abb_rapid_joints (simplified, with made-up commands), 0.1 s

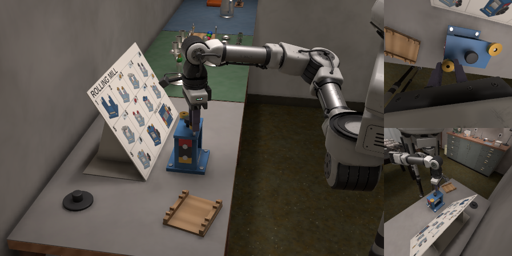R joints 71 105 -76 106 -71 99 1, 685 -120 167, 0 0 -100, 61 -79 0, 27. Torso joints 604. Base. Camera 227 910 788, 36 -79 -49, -91 -42 1
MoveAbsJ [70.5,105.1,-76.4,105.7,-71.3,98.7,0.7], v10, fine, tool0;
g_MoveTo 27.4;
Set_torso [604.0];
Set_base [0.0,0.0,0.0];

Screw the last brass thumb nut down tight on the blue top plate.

MoveAbsJ [70.6,105.0,-76.4,105.9,-71.6,98.6,0.4], v20, fine, tool0;
g_MoveTo 1.5;
Set_base [0.1,-0.1,0.0];
